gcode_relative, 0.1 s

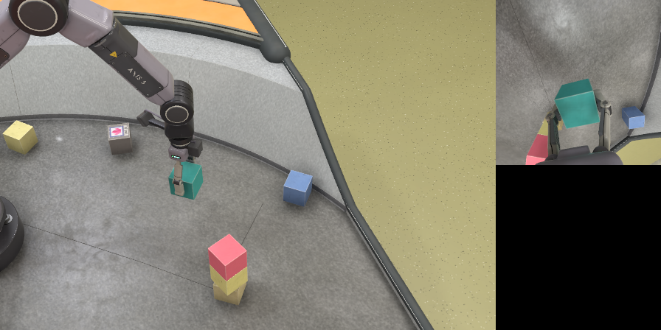R 394 225 153, -1 0 -100, -10 99 0, 49. Camera 867 -487 1113, -29 61 -74, 91 41 -1

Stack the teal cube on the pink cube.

G91 G1 X17.4 Y-13.8 Z10.3 A0.1 B0.1 C-3.9 S39.4
